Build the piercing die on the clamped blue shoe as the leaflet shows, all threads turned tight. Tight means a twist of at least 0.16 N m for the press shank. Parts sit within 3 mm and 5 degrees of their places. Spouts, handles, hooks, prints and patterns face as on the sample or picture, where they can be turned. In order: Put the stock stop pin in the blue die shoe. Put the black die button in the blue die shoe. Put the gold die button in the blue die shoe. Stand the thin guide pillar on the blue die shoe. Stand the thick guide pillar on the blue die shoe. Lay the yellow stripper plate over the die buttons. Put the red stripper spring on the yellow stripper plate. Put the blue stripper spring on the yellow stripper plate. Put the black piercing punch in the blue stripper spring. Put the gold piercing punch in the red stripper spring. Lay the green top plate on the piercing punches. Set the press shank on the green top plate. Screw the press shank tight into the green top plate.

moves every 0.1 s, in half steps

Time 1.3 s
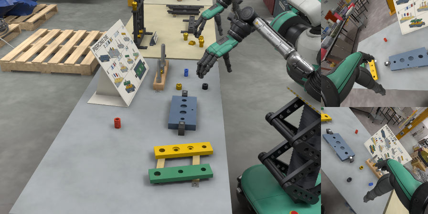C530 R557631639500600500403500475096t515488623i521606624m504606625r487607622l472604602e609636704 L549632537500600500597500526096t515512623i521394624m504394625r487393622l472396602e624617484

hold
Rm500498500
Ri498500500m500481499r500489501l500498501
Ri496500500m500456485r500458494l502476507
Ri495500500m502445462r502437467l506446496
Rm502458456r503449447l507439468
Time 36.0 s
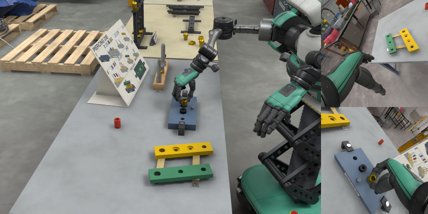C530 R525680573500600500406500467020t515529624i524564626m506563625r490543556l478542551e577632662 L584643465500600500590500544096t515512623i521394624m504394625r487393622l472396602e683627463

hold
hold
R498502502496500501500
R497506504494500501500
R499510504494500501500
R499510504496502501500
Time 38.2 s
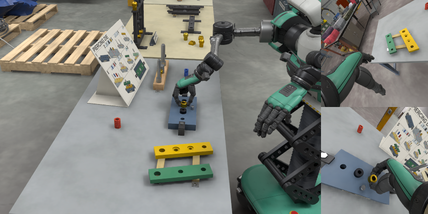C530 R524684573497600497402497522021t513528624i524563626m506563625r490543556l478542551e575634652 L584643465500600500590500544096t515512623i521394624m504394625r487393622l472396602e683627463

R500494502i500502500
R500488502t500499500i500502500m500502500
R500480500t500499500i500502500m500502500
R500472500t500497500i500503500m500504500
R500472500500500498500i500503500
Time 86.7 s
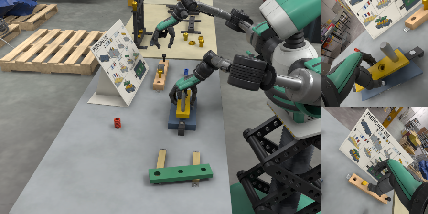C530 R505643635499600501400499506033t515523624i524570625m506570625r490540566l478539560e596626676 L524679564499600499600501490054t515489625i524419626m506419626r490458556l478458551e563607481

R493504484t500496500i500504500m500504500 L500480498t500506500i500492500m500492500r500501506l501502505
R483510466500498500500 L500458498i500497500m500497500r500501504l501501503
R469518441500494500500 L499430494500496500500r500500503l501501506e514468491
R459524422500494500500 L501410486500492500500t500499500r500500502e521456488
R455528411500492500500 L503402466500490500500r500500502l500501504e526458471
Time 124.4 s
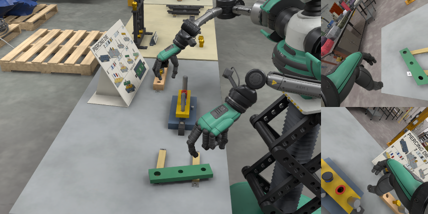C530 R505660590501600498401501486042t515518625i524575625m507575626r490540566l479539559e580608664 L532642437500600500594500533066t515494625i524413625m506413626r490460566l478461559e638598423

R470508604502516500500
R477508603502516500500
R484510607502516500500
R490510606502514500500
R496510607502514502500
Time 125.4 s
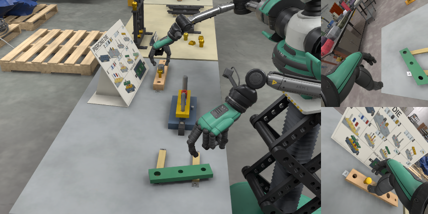C530 R500668642500600500401500511042t515518625i524575625m507575626r490540566l479539560e601605676 L532642437500600500594500533066t515494625i524413625m506413626r490460566l478461559e638598423

R502520502
hold
hold
hold
hold
R498516500t500506500i500495500m500494500
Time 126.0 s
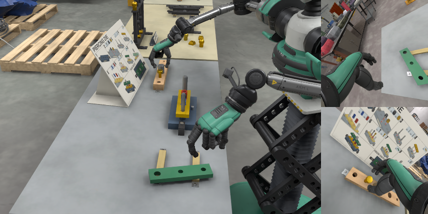C530 R501671642500600500401500511042t515518625i524575625m507575626r490540566l479539560e601606676 L532642437500600500594500533066t515494625i524413625m506413626r490460566l478461559e638598423

R496532501
R498536502t500506500i500495500m500494500
R500526502t500505500i500495500m500494500
R502514500t500505500i500495500m500494500
Rt500505500i500495500m500494500
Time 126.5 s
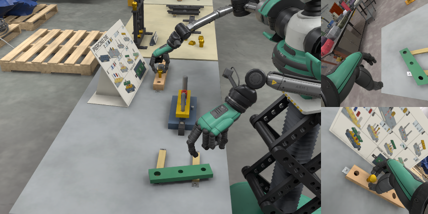C530 R500678642500600500401500511025t515526625i524568625m507566626r490540566l479539560e599607675 L532642437500600500594500533066t515494625i524413625m506413626r490460566l478461559e638598423

Rt500506500i500495500m500494500
Rt500501499i500495500m500499499
Rt500505498i499498499m500497498
R500500500t501512496i499496498m499494497r500500498l500500498
Rt501516496i499495498m499492497r500500497
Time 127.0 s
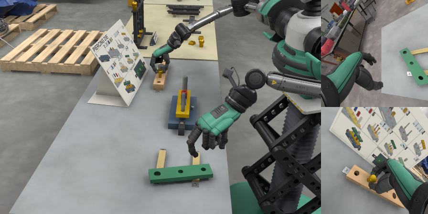C530 R500678642500600500401500511021t515528624i524565625m506563625r490540566l479539559e599607675 L532642437500600500594500533066t515494625i524413625m506413626r490460566l478461559e638598423

Rl501500497
R500494500r500500497l501501497
R500480500t501513497i499494499r500500497
R498460498l500500498
R498438487500496500500i499493498r500500497l500500498
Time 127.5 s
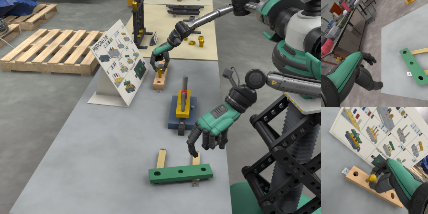C530 R500674642500600500401500511020t516529624i524565626m506563625r490540561l479540555e600606675 L532642437500600500594500533066t515494625i524413625m506413626r490460566l478461559e638598423

R500424471500490500500
R498434442500486500500t500515495m500492497r500501497l500501498
R497454416500484500500t501517495i498492498l500501498
R500468402500484500500t501519494m500491497r500501498e459498483
R504472399500484500500i498491497r500501498l500501499
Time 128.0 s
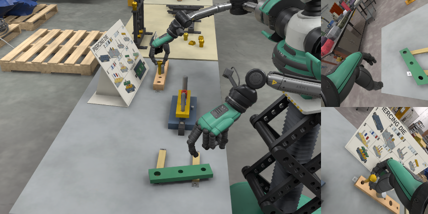C530 R499660625500600500400500499020t515530624i524565625m506563625r490541558l478541552e595605673 L532642437500600500594500533066t515494625i524413625m506413626r490460566l478461559e638599423

R512472400500484500500l500501499
R520474402500484500500m500490496r500501499
R530472404500484500500
R536472405500482500500
R543472411500482500500t500518494m500491496r499501499
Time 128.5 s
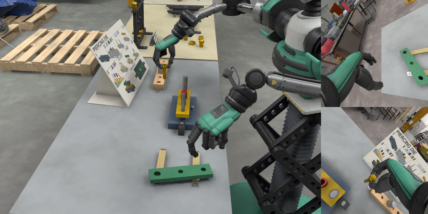C530 R504653602499600500401499486019t515530624i523565625m506563626r490542556l478542551e585605668 L532642437500600500594500533066t515494625i524413625m506413626r490460566l478461559e638599423

R550474414498484500500
R558474418498484498500e475490483
R561476423500484498500
R559488431500486500500
R553504441500488500500
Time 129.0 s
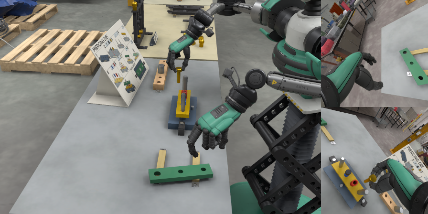C530 R520647578500600500405500470019t515529624i523564625m506563626r489542556l478542551e578604663 L532642437500600500594500533066t515494625i524413625m506413626r490460566l478461559e638598423

R532516466500492500500
R513522486
hold
hold
R500500502
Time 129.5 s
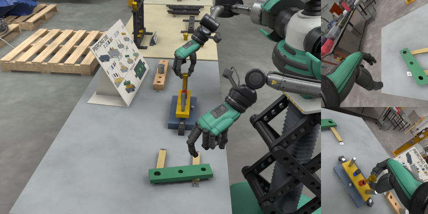C530 R524651573499600500406500467019t515529624i523564625m506563626r489542556l478542551e577606662 L532642437500600500594500533066t515494625i524413625m506413626r490460566l478461559e638598423

hold
hold
hold
R502510500
R504520501500500502500
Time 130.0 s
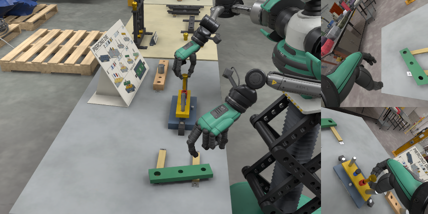C530 R524652573499600500406499467019t515529624i523564625m506563626r489542556l478542551e577606662 L532642437500600500594500533066t515494625i524413625m506413626r490460566l478461559e638598423

R502526500
R500528500
R500536500
R500540500
R500538500
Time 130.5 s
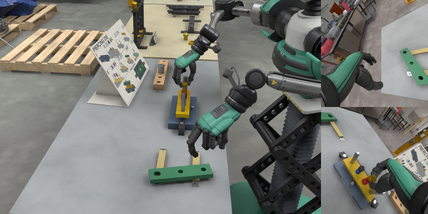C530 R524662573499600500406499467019t515529624i523564625m506563626r489542556l478542551e577609662 L532642437500600500594500533066t515494625i524413625m506413626r490460566l478461559e638598423

R500528500
R502516500
hold
hold
hold
R500506500
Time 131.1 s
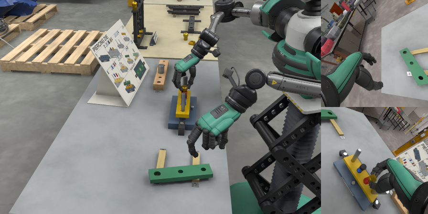C530 R524665573499600500406499467019t515529624i523564625m506563626r489542556l478542551e577611662 L532642437500600500594500533066t515494625i524413625m506413626r490460566l478461559e638598423

R500512500
R500512500
R500508500
hold
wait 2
Rt500509498i500496499m500495498
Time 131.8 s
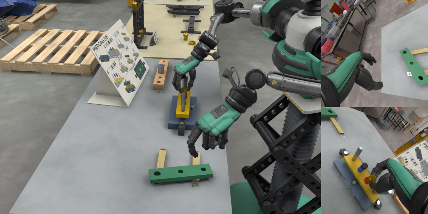C530 R524668573499600500406499467019t515529624i523564625m506563625r489542556l478542551e577612662 L532642437500600500594500533066t515494625i524413625m506413626r490460566l478461559e638598423

R500498500t500501500i500499500m500499500
Rt500499500i500501500m500501500
Rt500499500i499502500m500502500
Rt500499500i500502500m500502500
Rt500498500i500503500m500503500
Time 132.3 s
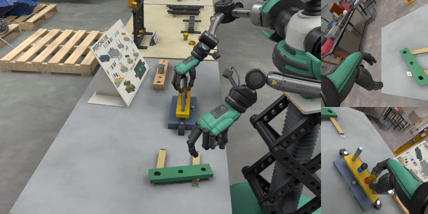C530 R524667573499600500406499467024t515527625i523567625m506565626r489542556l478542551e577612662 L532642437500600500594500533066t515494625i524413625m506413626r490460566l478461559e638598423

Rt500492500i500508500m500509500r500500503l501498502
R502496500t500493500i500506500r500499504l501497503 L500500500500498500500t500502500i500498500m500498500
R502482500r500498507l500499504 L497504505500494500500
R500464502t500499500l500499503 L494510511500486500500
R496442507500506500500r500500504 L490518516500478500500
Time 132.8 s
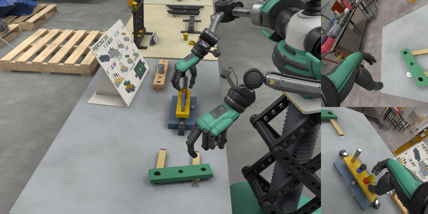C530 R524664573498600500406499467039t515520625i524573625m506574626r490541562l478539555e577610662 L531643438500600500593500538069t515495625i524411625m507411626r490460566l478461559e636598424

R494426517500512500500r500500502l501500502e503468507 L487524522500470500500
R485426542500516500500m500499499r500500502l501500502 L486528528500466500500
R477438565500518498500r500500502 L486530530500464502500
R473456582500518498500r500500502l500500502 L486530530500462502500
R469474590500516500500 L486530530500462500500
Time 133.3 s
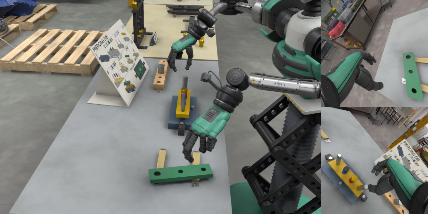C530 R520647586499600500402499481038t515520625i524573625m506573625r490541565l479539558e584604667 L528651444499600500576500564069t515495625i524411625m507411626r490460566l478461559e625594425

R467486593500514500500l500500502 L484528527500464500500
R467492593500514498500 L484530527500464500500
R468494596500514498500 L484530527500462500500
R468494596500514500500 L486530530500462500500
R466492595500516500500 L486530530500464500500
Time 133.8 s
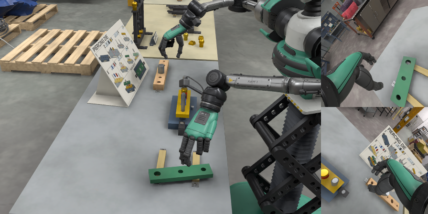C530 R512644611500600500400500494038t515520625i524573625m506573625r490541566l478539560e596603674 L524659452500600500550500587069t515495625i524411625m507411626r490460566l478461559e608592431

R467492593500516500500 L486530528500464500500
R470492586502514500500 L485530525500464500500
R474494576502512500500 L485530525502462500500
R480496555500508500500 L487530526502462500500
R489498534500504500500 L487530526500464500500e449512541
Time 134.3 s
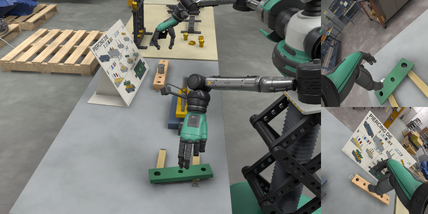C530 R504643633500600500400500505038t515520625i524573625m506573625r490541566l478539560e601602676 L520667459500600500518500598069t515495625i524411625m507411626r490460566l478461559e593594440

R497498516 L487532526500464500500e450514543
R499498506 L487532524500464500500e457516542
L487534522500470500500
L490540520500476500500
L495540515500486500500
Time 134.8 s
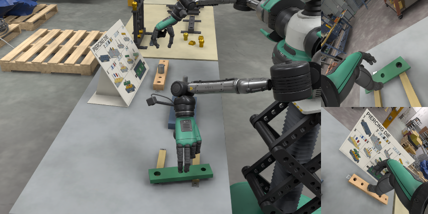C530 R504642635500600500400500506038t515520625i524573625m506573625r490541566l478539560e602602676 L516677465500600500488500599069t515495625i524411625m507411626r490460566l478461559e582599451

L496530507
L500516502
L500506500
hold
hold
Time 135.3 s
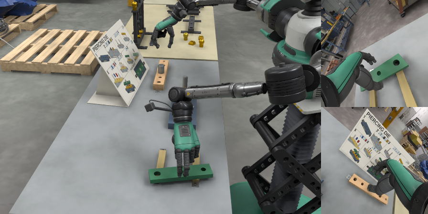C530 R504642635500600500400500506038t515520625i524573625m506573625r490541566l478539560e602602676 L516681466500600500486500599069t515495625i524411625m507411626r490460566l478461559e581602453

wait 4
L500500502
hold
hold
hold
L504516499t500495500i500505500m500505500
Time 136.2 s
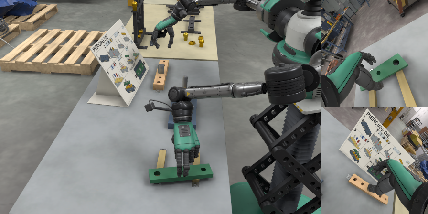C530 R504642635500600500400500506038t515520625i524573625m506573625r490541566l478539560e602602676 L516681466499600500486500599069t515495625i524411625m507411626r490460566l478461559e581602453

L509534498500498500500
L509538498m500505500
L502530498t500496500i500505500m500505500
L500518500t500496500i500505500m500505500
Lt500496500i500505500m500505500
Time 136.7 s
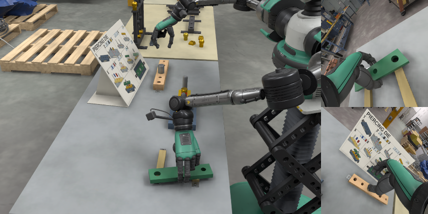C530 R504642635500600500400500506038t515520625i524573625m506573625r490541566l478539560e602602676 L517689466500600500485500599054t515488625i524419625m506419626r490460566l478461559e580606454

Lt500496500i500505500m500506500
Lt500496500i500505500m500501500
Lt500496500i499500500
Lt500494499i499503499m500504498
Lt501480497i499510499m499511497r500500498l501500498
Lt502468492i499517497m499517495r500500497
L500496498t503465491i499518497m499518495l501500497
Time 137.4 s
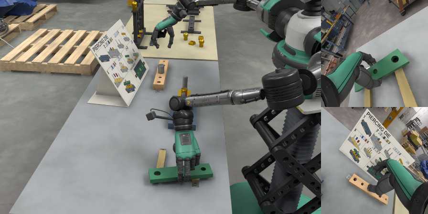C530 R504642635500600500400500506038t515520625i524573625m506573625r490541566l478539560e602602676 L517689466500600500485500599046t515484624i524423625m506423625r490460564l479461558e580606454

L500480500500504500500t503464490i498519496m500519495r500500497
L500462500500510500500r500500497l500500498e506474489
L499436504500520500500t502464489l500500498e514460480
L502420511500528500500r500500497l500500498e519456475
L504408519500534502500e521456476
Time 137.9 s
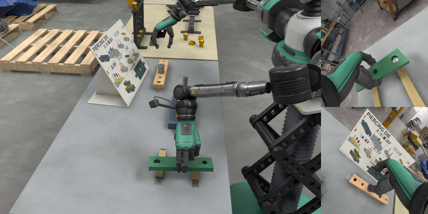C530 R503643634500600500400500506038t515520625i524573625m506573625r490541566l478539560e602602676 L517678467500600500502500600046t515484625i523423625m507423626r490460560l479460554e583600450

L505414526500536502500r500499497l500499498e521460480
L503424535500536500500e515464489
L503440544500536500500e509468496
L503446554500536500500t503464489i499519496m499519493r500499498l500499498e504474501
L506454562500536500500e501476504
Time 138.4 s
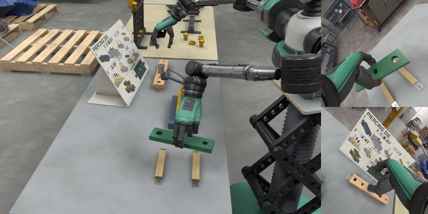C530 R504643635500600500400500506038t515520625i524573625m506573625r490541566l478539560e602602676 L517663478500600500535500594046t515484625i524423626m507423626r490459557l478459552e587591447

L507462573500536500500e494484511
L508466579500536500500r499498499e491482514
L509470584500536500500e485482521
L507468585502536500500e485482523
L509472586502536500500e485486523
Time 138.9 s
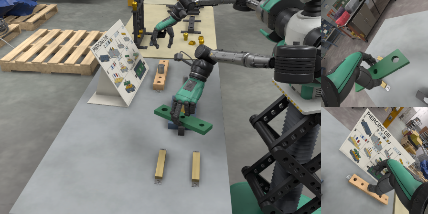C530 R503643635500600500400500506038t515520625i524573625m506573625r490541566l478539560e602602676 L519656500500600500564500577046t515484625i524423626m507423626r490457556l478459551e584587451

L507470583500536500500e485486525
L509470584500538500500e484486527
L507470583502536500500e484488529
L509472584502536500500e484490529
L509470584500536500500e483490533
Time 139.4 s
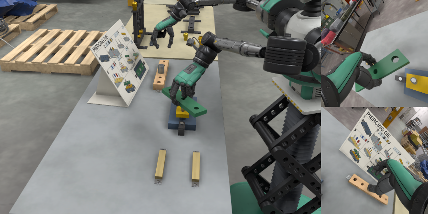C530 R503642635500600500400500506038t515520625i524573625m506573625r490541566l478539560e602602676 L520651522500600500586500551046t515484625i524424626m507423626r490457556l478459551e579584459

L509470584500536500500e485486532
L507472583502536500500e485490534
L507468583502536502500e486486536
L508470581502536500500e486490536
L508472581500536500500e487494534
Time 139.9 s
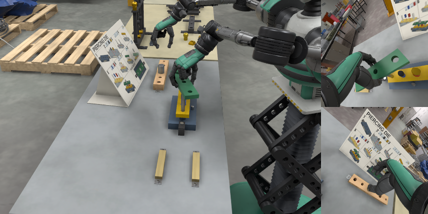C530 R504643635500600500400500506038t515520625i524573625m506573625r490541566l478539560e602602676 L522646544500600500598500520046t515484625i524423626m507423626r490457556l478459551e575582469

L508476579500536500500e488492536
L507482575502536500500e489496532
L506490569502534500500e490502527
L506506558502526502500e488510530
L507528544502516500500e486516530
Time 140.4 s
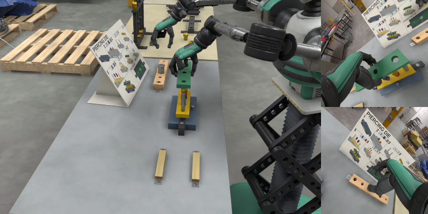C530 R504643635500600500400500506038t515520625i524573625m506573625r490541566l478539560e602602676 L523646563500600500600500491046t515484625i524424626m507423626r490457556l478459551e571583478

L505530526502508500500
L502522509
L502508498
hold
hold
